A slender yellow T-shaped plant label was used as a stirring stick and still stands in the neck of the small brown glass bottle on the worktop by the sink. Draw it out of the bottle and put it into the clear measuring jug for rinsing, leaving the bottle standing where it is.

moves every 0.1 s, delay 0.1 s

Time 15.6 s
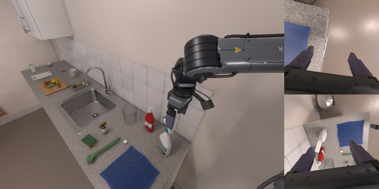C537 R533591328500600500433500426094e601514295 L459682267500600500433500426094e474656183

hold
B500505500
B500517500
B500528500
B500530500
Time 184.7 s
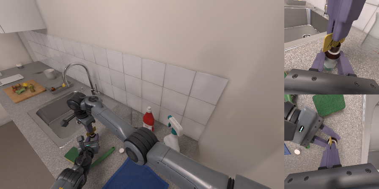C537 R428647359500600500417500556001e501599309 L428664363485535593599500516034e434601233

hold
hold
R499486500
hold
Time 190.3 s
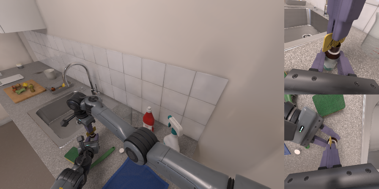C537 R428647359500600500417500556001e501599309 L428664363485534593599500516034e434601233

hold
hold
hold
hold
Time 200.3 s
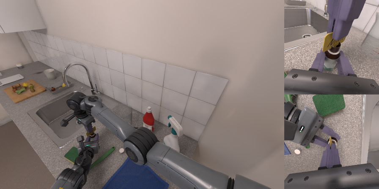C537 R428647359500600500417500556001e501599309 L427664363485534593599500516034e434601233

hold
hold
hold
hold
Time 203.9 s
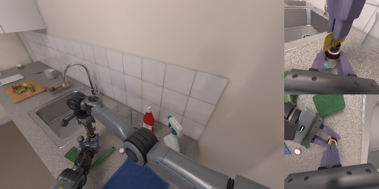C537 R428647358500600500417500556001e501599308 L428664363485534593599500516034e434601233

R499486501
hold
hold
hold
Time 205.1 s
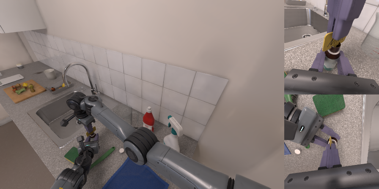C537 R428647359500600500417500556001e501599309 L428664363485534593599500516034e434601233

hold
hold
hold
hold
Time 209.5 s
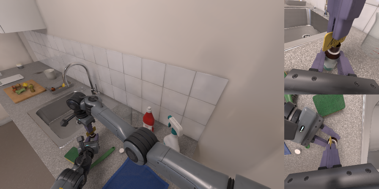C537 R428647358500600500417500556001e501599309 L427664363485534593599500516034e434601233

hold
hold
hold
hold
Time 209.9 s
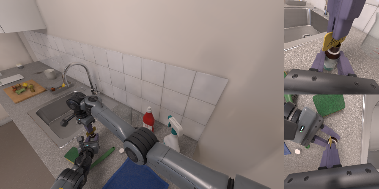C537 R428647358500600500417500556001e501599308 L427664363485534593599500516034e434601233

hold
hold
hold
hold
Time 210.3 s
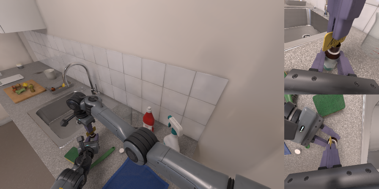C537 R428647358500600500417500556001e501599308 L427664363485534593599500516034e434601233

hold
hold
hold
hold
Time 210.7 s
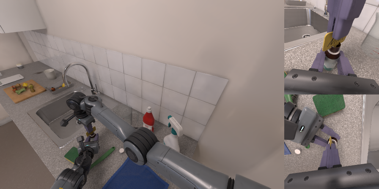C537 R428647358500600500417500556001e501599308 L427664363485534593599500516034e434601233

hold
hold
hold
hold
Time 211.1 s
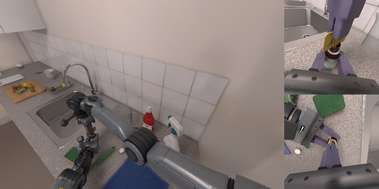C537 R428647358500600500417500556001e501599309 L427664363485534593599500516034e434601233

hold
hold
hold
hold
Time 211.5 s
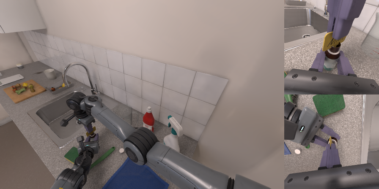C537 R428647358500600500417500556001e501599308 L427664363485534593599500516034e434601233

hold
hold
hold
hold
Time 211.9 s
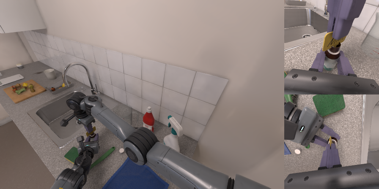C537 R428647358500600500417500556001e501599308 L427664363485534593599500516034e434601233

hold
hold
hold
R499486501
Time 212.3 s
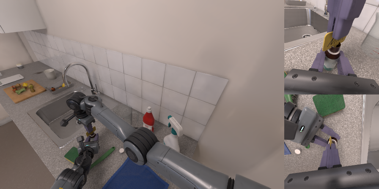C537 R428647358500600500417500556001e501599308 L427664363485534593599500516034e434601233

hold
hold
hold
hold
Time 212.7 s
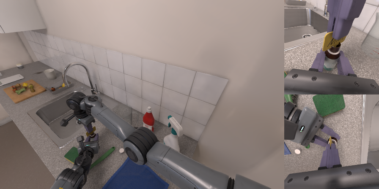C537 R428647359500600500417500556001e501598309 L427664363485534593599500516034e434601233

hold
hold
hold
hold
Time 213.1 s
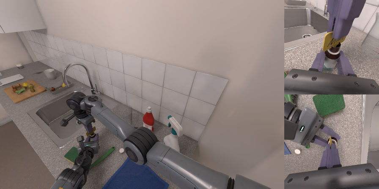C537 R428647359500600500417500556001e501598309 L427664363485534593599500516034e434601233

hold
hold
hold
hold
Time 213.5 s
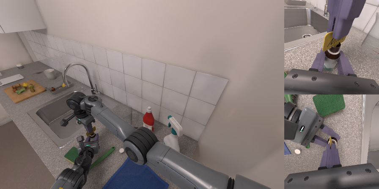C537 R428647359500600500417500556001e501598309 L427664363485534593599500516034e434601233

hold
hold
hold
hold
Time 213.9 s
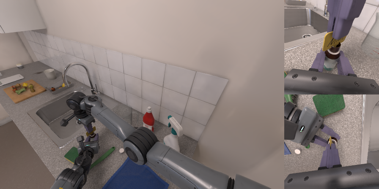C537 R428647359500600500417500556001e501598309 L427664363485534593599500516034e434601233

hold
hold
hold
hold
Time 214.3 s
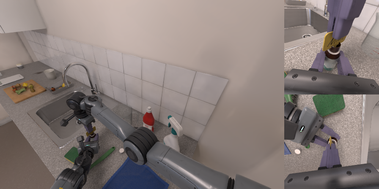C537 R428647359500600500417500556001e501598309 L427664363485534593599500516034e434601233

hold
hold
hold
hold
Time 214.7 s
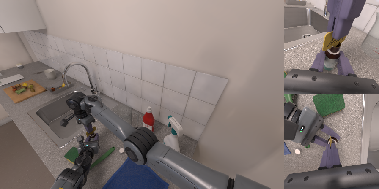C537 R428647359500600500417500556001e501598309 L427664363485534593599500516034e434601233

hold
hold
hold
hold
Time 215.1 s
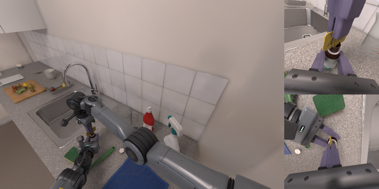C537 R428647359500600500417500556001e501598309 L427664363485534593599500516034e434601233

hold
hold
hold
hold
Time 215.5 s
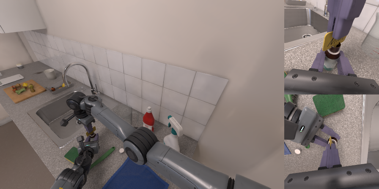C537 R428647359500600500417500556001e501598309 L427664363485534593599500516034e434601233

hold
hold
hold
hold
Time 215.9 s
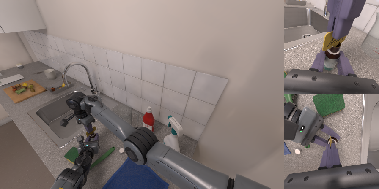C537 R428647359500600500417500556001e501598309 L427664363485534593599500516034e434601233

hold
hold
hold
hold
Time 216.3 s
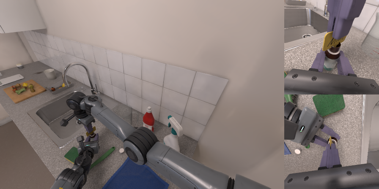C537 R428647359500600500417500556001e501598309 L427664363485534593599500516034e434601233

hold
hold
R500486500
Re498492501
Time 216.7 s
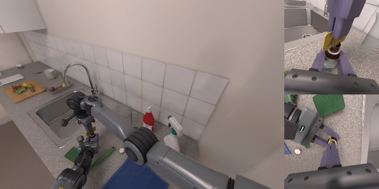C537 R428647359500600500417500556001e501598309 L427664363485534593599500516034e434601233

hold
R499486501
hold
hold
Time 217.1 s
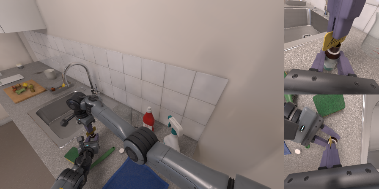C537 R428647358500600500417500556001e501598309 L427664363485534593599500516034e434601233

hold
hold
hold
hold
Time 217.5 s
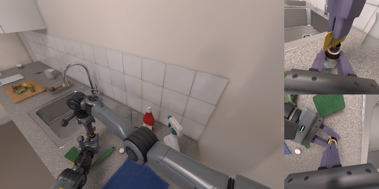C537 R428647358500600500417500556001e501598309 L427664363485534593599500516034e434601233

hold
hold
hold
hold
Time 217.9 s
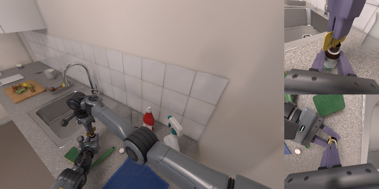C537 R428647358500600500417500556001e501598309 L427664363485534593599500516034e434601233

hold
hold
hold
hold
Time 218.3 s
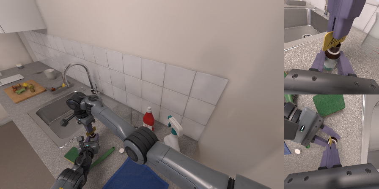C537 R428647358500600500417500556001e501598309 L427664363485534593599500516034e434601233

hold
hold
hold
hold
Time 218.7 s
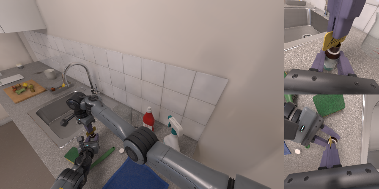C537 R428647358500600500417500556001e501598309 L427664363485534593599500516034e434601233

hold
hold
hold
hold
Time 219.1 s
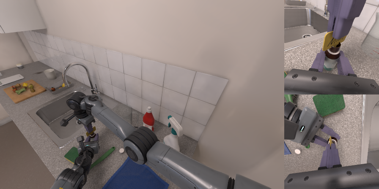C537 R428647358500600500417500556001e501598309 L427664363485534593599500516034e434601233

hold
hold
hold
hold
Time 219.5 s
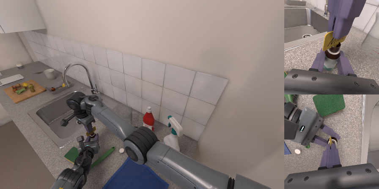C537 R428647358500600500417500556001e501598309 L427664363485534593599500516034e434601233

hold
hold
hold
hold
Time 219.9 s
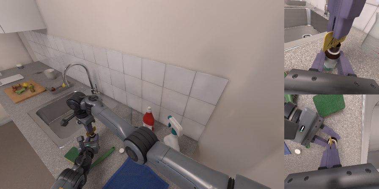C537 R428646359500600500417500556001e501598309 L427664363485534593599500516034e434601233

hold
hold
hold
hold
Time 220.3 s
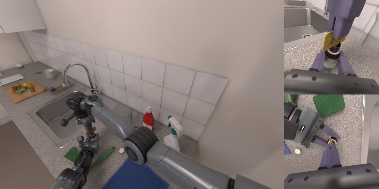C537 R428646359500600500417500556001e501598309 L427664363485534593599500516034e434601233

hold
hold
hold
hold
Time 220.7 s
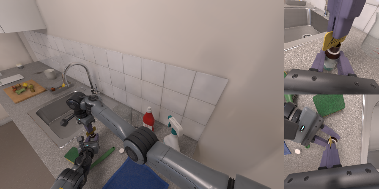C537 R428646359500600500417500556001e501598309 L427664363485534593599500516034e434601233

hold
hold
hold
hold
